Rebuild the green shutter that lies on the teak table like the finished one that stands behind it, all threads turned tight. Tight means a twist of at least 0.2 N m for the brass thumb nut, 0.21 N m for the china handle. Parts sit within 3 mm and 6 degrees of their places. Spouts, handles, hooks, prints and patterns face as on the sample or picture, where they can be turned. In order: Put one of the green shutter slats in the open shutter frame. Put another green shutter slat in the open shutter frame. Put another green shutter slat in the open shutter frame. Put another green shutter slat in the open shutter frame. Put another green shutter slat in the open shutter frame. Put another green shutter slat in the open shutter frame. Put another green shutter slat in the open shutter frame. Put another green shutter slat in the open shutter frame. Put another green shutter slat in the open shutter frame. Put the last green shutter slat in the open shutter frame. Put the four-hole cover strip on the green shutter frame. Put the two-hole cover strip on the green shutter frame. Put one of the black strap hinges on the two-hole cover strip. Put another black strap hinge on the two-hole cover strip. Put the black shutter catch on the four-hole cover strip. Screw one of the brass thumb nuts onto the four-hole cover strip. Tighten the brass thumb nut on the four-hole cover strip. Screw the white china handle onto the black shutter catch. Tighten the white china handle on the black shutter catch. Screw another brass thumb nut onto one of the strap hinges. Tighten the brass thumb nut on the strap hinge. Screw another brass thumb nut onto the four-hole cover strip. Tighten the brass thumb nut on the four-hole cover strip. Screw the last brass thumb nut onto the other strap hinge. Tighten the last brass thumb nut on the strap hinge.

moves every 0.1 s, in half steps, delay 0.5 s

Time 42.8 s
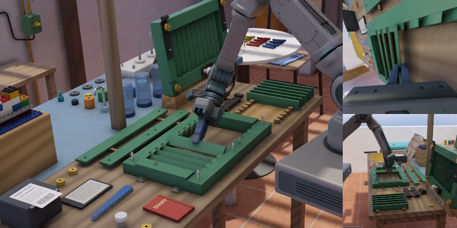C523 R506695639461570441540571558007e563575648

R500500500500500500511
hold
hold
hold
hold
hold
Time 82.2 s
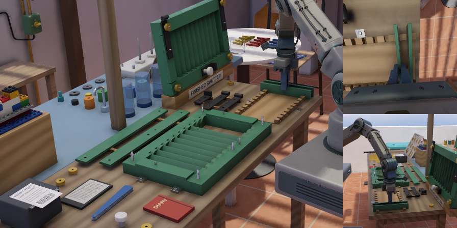C523 R594697750500600499556501583007e586592675

R499454498
R491422489497500502500
R477410472490500507500
R451428444475500517500e501464476
R425460415463500524500
R410486399455500530500
R406494394453500531500
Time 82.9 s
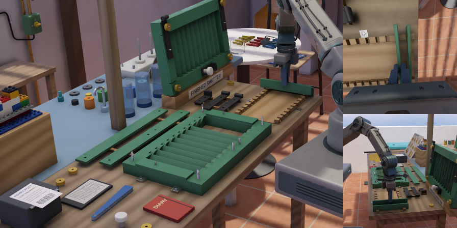C523 R594691750500600499556501583007e586590674

R407498396454500532500
R407498396456500531500
R408500397460500526500e486502497
R410500399467500522500
R411506401477500515500
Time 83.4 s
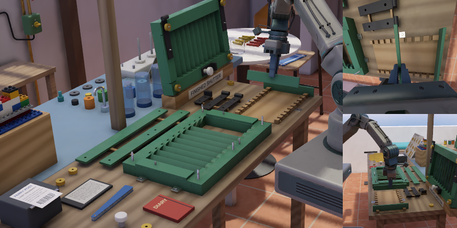C523 R577678731482595473553533579007e587582669

R415508403487500509500
R419514410
R426520417497498499500
R442530430496496498500e461498478
R455536443498496497500
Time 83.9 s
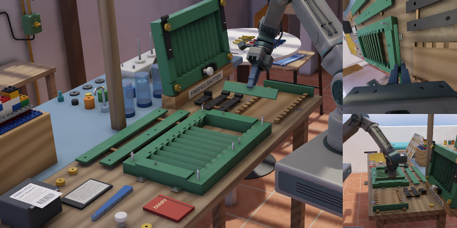C523 R554677705463574444541567561007e585581668

R468538459498496497500
R479530471498496497500
R490518485
hold
hold
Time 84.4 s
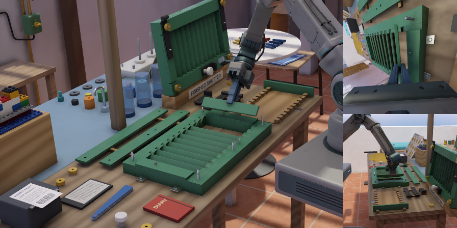C523 R536683683463570439539571558007e577577660

hold
R498506497
R494510492
R492512491
R490512492
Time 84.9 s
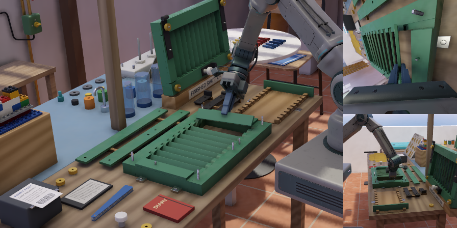C523 R532688678466570438539571559007e572580660

R491514489501504502500
R491516487502506503500
R491520482502506503500
R488524479502504503500
R488524479
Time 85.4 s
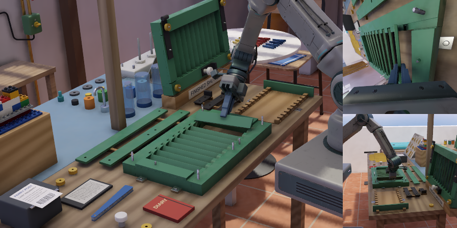C523 R531690676465570438539571559007e572580660

R489522483
R492514488
hold
hold
hold
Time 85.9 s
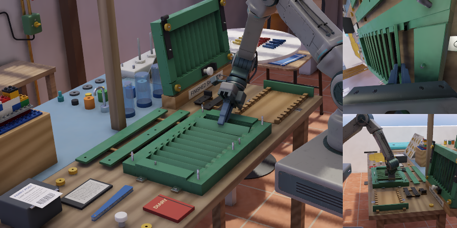C523 R528695672461570441540571558007e571581660

R500500500500502500511
hold
hold
hold
hold
hold
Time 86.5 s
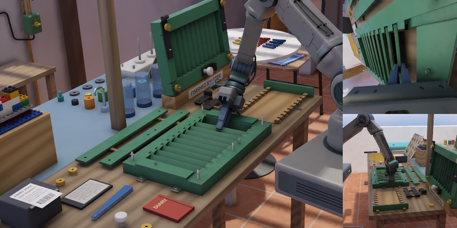C523 R527698670461570441540571558007e570582660

R509484513501498502500
R517466525
R521442532
R524430532503500498500
R547440553510500493500
R573460579518500488500e519476490
R590482596522500483500
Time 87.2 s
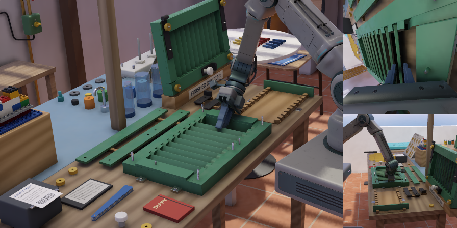C523 R527697671461570441540571558018e570582660

R594496599524500482500
R597502599524500482500
R596502602525500483500
R596502602525500483500
R595502600525500483500e512518521
